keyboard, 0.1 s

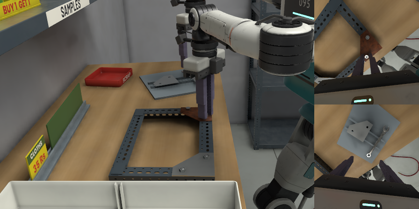R 110 369 1177, 0 100 0, 79 0 62, 102. L 104 426 880, 0 100 0, 65 0 76, 19. Base. Camera 478, -3 41 91, 100 7 0

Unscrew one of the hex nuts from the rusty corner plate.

L> x19
